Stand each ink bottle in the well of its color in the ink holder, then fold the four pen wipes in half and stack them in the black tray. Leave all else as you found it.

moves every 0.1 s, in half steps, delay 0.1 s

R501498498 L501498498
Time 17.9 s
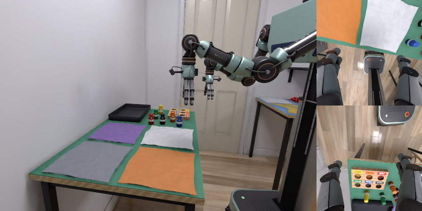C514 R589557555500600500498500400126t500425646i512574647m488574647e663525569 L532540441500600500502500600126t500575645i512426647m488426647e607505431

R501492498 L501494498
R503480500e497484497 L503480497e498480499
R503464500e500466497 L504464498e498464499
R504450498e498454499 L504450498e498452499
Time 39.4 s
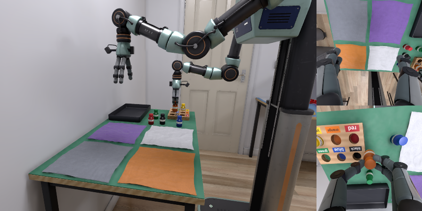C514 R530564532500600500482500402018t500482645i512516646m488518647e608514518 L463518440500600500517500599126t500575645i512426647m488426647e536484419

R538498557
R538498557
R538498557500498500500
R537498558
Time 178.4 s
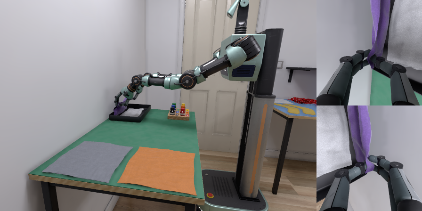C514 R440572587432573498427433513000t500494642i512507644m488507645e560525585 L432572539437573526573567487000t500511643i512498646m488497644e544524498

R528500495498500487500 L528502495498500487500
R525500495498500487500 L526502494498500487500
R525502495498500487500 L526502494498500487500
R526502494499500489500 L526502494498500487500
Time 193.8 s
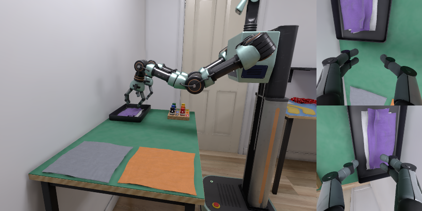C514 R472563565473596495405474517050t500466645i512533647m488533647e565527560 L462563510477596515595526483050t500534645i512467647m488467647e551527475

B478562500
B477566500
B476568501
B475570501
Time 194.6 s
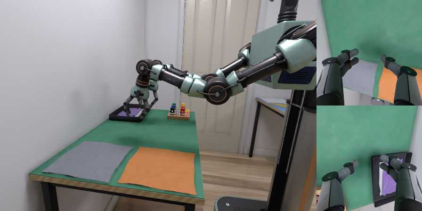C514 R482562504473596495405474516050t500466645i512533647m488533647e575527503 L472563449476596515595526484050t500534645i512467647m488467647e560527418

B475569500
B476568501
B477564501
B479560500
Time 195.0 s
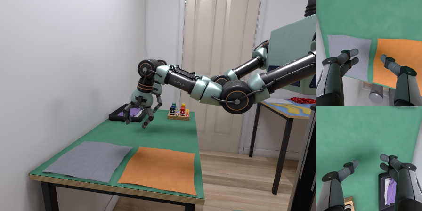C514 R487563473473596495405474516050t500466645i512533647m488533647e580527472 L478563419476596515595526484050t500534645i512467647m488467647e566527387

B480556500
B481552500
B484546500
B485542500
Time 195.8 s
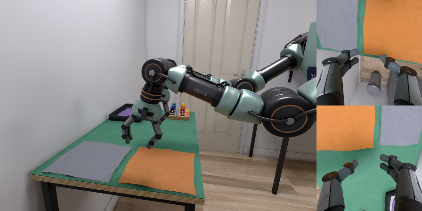C514 R494563432473596495405474516050t500466645i512533647m488533647e587527431 L485563377476596515595526484050t500534645i512467647m488467647e573526346

B498508500
hold
hold
hold
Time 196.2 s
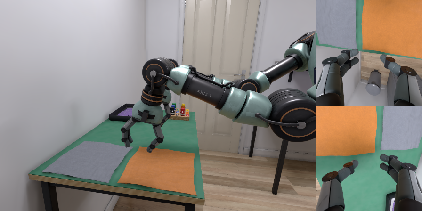C514 R495563428473596495405474516050t500466645i512533647m488533647e588527427 L485563373476596515595526484050t500534645i512467647m488467647e573526342

hold
hold
hold
hold
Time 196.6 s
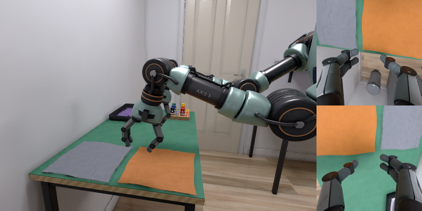C514 R495563428473596494405474516050t500466645i512533647m488533647e588527427 L485563374476596515595526484050t500534645i512467647m488467647e573527342

hold
hold
R505502497t500496500i500505500m500504500 L506502500498500499500t500504500i500495500m500495500
R508508497500500497500t500487500i500513500m500513500 L508508499t500512500i500487500m500487500
R514516493502500494500t500486500i500515500m500514500 L513514498498500496500t500514500i500485500m500485500
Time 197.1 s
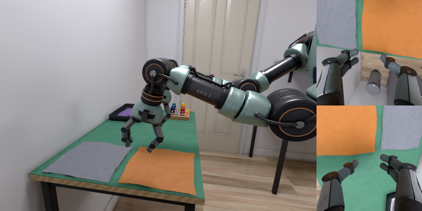C514 R495563428473596495405474516052t500465645i512534647m488534647e588527427 L486563373477596515595525484052t500535645i512467647m488466647e573526342

R517518493501502493500t500489500i500511500m500511500 L515520497495500493500
R520526489502502491500 L520526496494500492500
R522532490504502490500 L521532497494502492500
R525534487502502489500 L524534497495502490500
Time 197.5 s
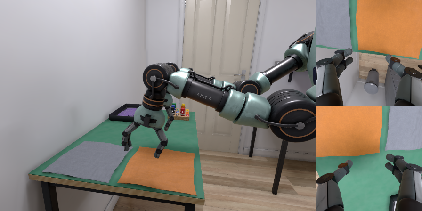C514 R498567427478597496404479517079t500451645i512547647m488547647e589528426 L488568373481597512596521483079t500548645i512452647m488452647e574527342

R525534487502502489500 L524536497494500489500
R525534487502502489500 L524536497492500491500
R523536488502502489500 L521534497492500491500
R522538490502502489500 L521536497492500491500
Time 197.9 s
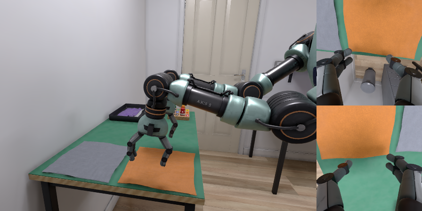C514 R503575424486599498403486518080t500451645i512548647m488548647e590530424 L493575372488599507597513482080t500549645i512452647m488452647e575528343

R519538490502502489500 L517536499494500492500
R515538492502502489500 L514540499495502490500
R511538494504502490500 L511538499495502490500
R508534497501500493500 L507532498495500493500
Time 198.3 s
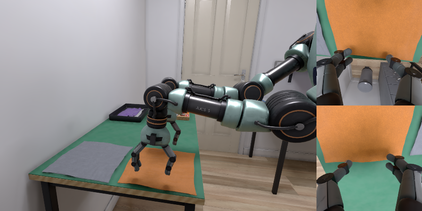C514 R506582422493600499402494519080t500451645i512548647m488548647e589529423 L496583372494600503598507481080t500549645i512452647m488452647e575527343

R507528498501500496500 L504526498495500496500
R504522501 L504520498498500499500
R503514500 L504512498
hold
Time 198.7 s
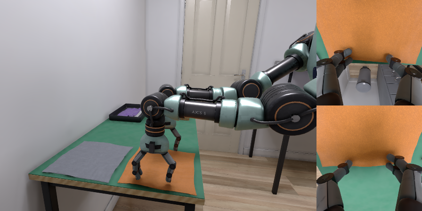C514 R507590422499600501402498519080t500451645i512548647m488548647e588527423 L497590372499600500598501480080t500549645i512452647m488452647e572524343

L504500498
R503498500
hold
hold
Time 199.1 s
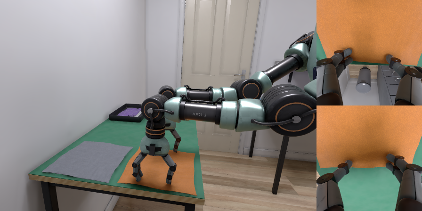C514 R507591422498600501402498519080t500451645i512548647m488548647e588527423 L497591372499600500598502481080t500549645i512452647m488452647e572524343

R503502500 L503502500
R503506500 L501506498
R503508500 L501508498
R503508500 L504506498
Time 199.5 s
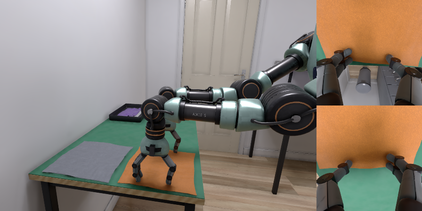C514 R507592422498600501402498519080t500451645i512548647m488548647e588527423 L497592372498600500598502480080t500549645i512452647m488452647e572524343

R503506500 L504504498
R506506500 L504506498
hold
hold
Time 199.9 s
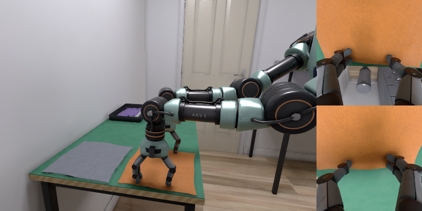C514 R507593422498600501402498519080t500451645i512548647m488548647e587526424 L497593372498600500598502481080t500549645i512452647m488452647e571523343

R503506500 L504504498t500501501
hold
hold
hold
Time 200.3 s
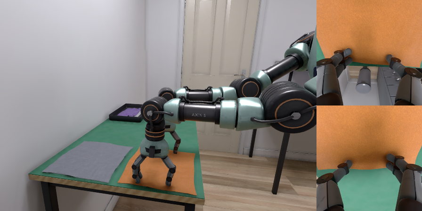C514 R507593422499600501402498519080t500451645i512548647m488548647e587526424 L497593372499600500598502481080t500549646i512452647m488452647e571522343

hold
R503506500500500500500 Lt500502500
L504506498500500500500
R504506501498500499500
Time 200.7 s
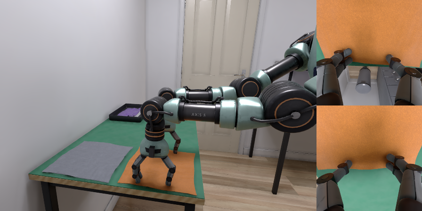C514 R507593422499600500402499519080t500450645i512548647m488548647e587526424 L497593372499600500598501481080t500549646i512452647m488452647e571522343

R506506500 L504506498498500499500
hold
Rm500501500
Ri500501500
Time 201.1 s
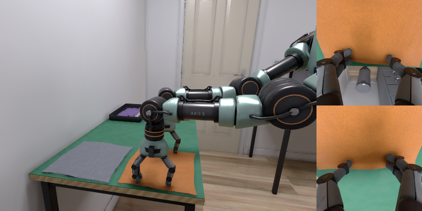C514 R507593422499600500402499519080t500451645i512548647m488548646e587525424 L497593372499600500598501481080t500549646i512452647m488452646e570521343

Rt500500501
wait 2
Rt500508500i500492500m500491500 Lt500492500i500508500m500509500
Rt500511500i500488500m500488500 Lt500488500i500512500m500512500
Rm500488500 Li500512500m500512500
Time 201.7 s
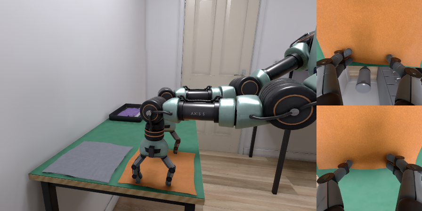C514 R507593422499600500402499519080t500451646i512548647m488548646e587525424 L497593372499600500598501481080t500549646i512453647m488452646e570521343

Rt500498500i500488500m500488500 Lt500502500i500512500m500512500
R503506500i500488500m500488500 L504504498i500512500m500512500
Rt500504500i500496500m500496500 Lt500495500i500503500m500503500
Rt500518498i500490498m500490499 L507506498t500482498i500508499m500510499
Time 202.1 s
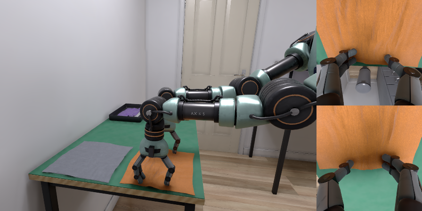C514 R507593422499600500402499519067t500454646i512538647m488538646e587525424 L496593372499600500598501481066t500545646i512463647m488461647e570521343

Rt500530495i500483496m500483497 Lt500471494i500515496m500517496
Rt500530493i500480495m500479495 Lt500470492i500519495m500521495
Rt500526493i500481496m500478495 Lt500475493i500520495m500522495
Rt500514496i500486497m500483496 Lt500509504i500493503m500496503
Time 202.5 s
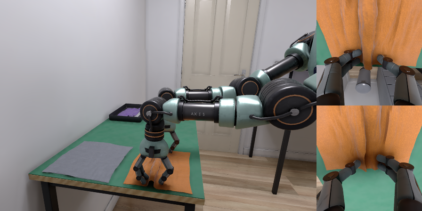C514 R507593422499600500402499519029t500477642i512521644m488524644e587525424 L496593372499600500598501481028t500521641i512478644m488474644e570521343

R506502500t500503501i500494500m500492500 L507500498m500489504
R506496500t500498503i500497502 L506496500i500484504m500484505
R503496500t500499502i500497501m500497501 L504500498t500510503i500487503m500486504
Rt500501501i500496501 Lt500508502i500489502m500488503
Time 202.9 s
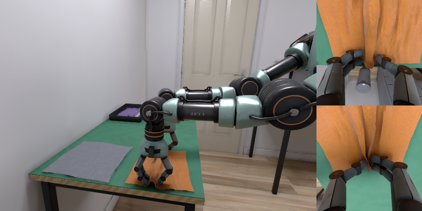C514 R507594422499600500402499519007t500488640i512511642m488511642e587526424 L496593372499600500598501481029t500524644i512478645m488477645e570521343

Rt500503500i500496500m500496500
Rt500504500i500495500m500496500 Lt500505501i500493501m500490502
Rt500502500i500497499m500497500 Lt500504501
Rt500501501i500498500m500498501 Lm500490501
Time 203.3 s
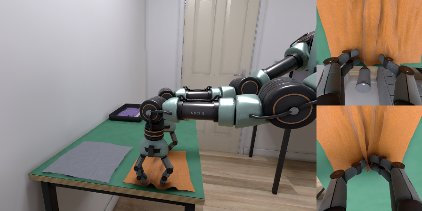C514 R507593422499600500402499519005t500487642i512509644m488509644e587525424 L496593372499600500598501481043t500531646i512469647m488472647e570520343

Rt500499501i500499500m500500501 Li500497500
Rt500498501i500500501m500501501 L504506498500500500500i500498500
Rt500498501i500501501m500501501 L504504498i500499500
Rt500497501m500502501 Lt500502500i500501500
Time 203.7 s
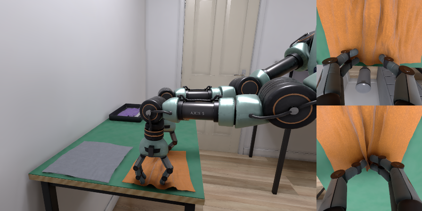C514 R507593422499600500402499519006t500486643i512509645m488509645e587525424 L496593372499600500598501481047t500532646i512467647m488468647e570520343

L504504498500500503500i500503500m500495501
Rt500497501i500502501 Li500504500
Lt500501500m500497500
Rm500503501
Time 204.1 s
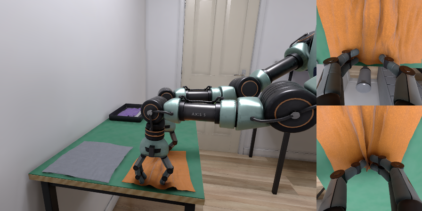C514 R507593422499600500402499519007t500485643i512509645m488509645e587525424 L496593372498600500598502481047t500532646i512469647m488467648e571522343

Rt500497502 Lm500499500
Ri500502501 L504504498m500501500
Lt500500501
Rm500502501 Lm500502500
Rt500501500i500498500m500498500
Rt500509497i500492497m500492498 Lt500499500m500503500
R503504500t500517492i500486494m500486494
Rt500521489i500483492m500483492 Lm500503500
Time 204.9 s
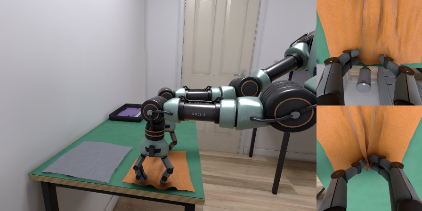C514 R507593422499600500402499519006t500486644i512508645m488509645e587525424 L496593372498600500598502481045t500531646i512470647m488468647e571522343

R503504500500500503500t500519490 Lm500503499
Rm500485493
R503504500500500500500 L504506498m500503499
Lt500499500m500501500
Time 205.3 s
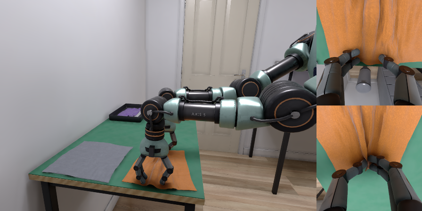C514 R507593422498600500402498519000t500489643i512505644m488506644e587526424 L496593372498600500598502481043t500531646i512470647m488471647e571522343

hold
R503506500 Lm500499500
hold
Li500501499
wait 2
L503496497t500507500i500493500m500493500
L503490497t500517500i500484500m500485500
